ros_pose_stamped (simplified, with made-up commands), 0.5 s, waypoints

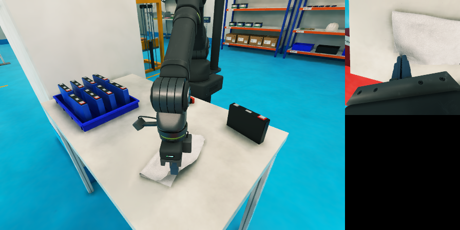R 594 382 47, 0 0 -100, -78 -62 0, 2. Camera 813 618 430, -58 -61 -54, -71 70 -4
pose: {position: {x: 0.5938, y: 0.3819, z: 0.0472}, orientation: {x: 0.901, y: -0.434, z: 0.001, w: 0.000}}
gripper: {position: 0.0017}

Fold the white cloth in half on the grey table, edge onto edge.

pose: {position: {x: 0.6022, y: 0.3707, z: 0.0249}, orientation: {x: 0.901, y: -0.433, z: 0.000, w: 0.001}}
gripper: {position: 0.0000}
